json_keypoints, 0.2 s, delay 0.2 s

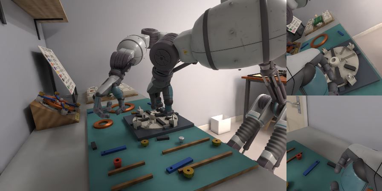R 861 27 89, -10 34 -93, 97 25 -2, 11, tips 24 36 134, 26 80 135, 9 55 93. L 683 111 87, -8 6 -99, -13 99 7, 0, tips 24 -43 134, 27 -72 135, 9 -54 80. Base. Camera 923 626 313, -30 -92 -25, -94 33 -9
{"right": {"points": [873.0, -13.8, 201.5, 845.5, 23.3, 89.7, 875.5, 31.2, 89.2], "thumb": [23.9, 36.0, 133.5], "index": [26.0, 80.3, 135.3], "middle": [8.9, 54.6, 92.5]}, "left": {"points": [692.4, 103.0, 206.6, 681.7, 120.7, 88.0, 684.3, 100.9, 86.5], "thumb": [23.8, -42.8, 133.5], "index": [26.9, -71.7, 135.4], "middle": [8.8, -54.3, 80.2]}, "base": [0.0, 0.0, 0.000]}

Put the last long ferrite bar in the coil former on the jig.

{"right": {"points": [956.6, -22.0, 200.6, 936.2, 16.9, 87.9, 967.1, 20.4, 87.8], "thumb": [24.0, 36.1, 133.5], "index": [26.0, 79.7, 135.3], "middle": [8.9, 54.7, 92.6]}, "left": {"points": [635.1, 20.4, 206.6, 626.0, 30.7, 86.9, 627.2, 10.8, 86.8], "thumb": [24.7, -49.1, 130.6], "index": [28.1, -65.6, 132.1], "middle": [8.8, -55.3, 78.5]}, "base": [0.1, 0.0, 0.000]}
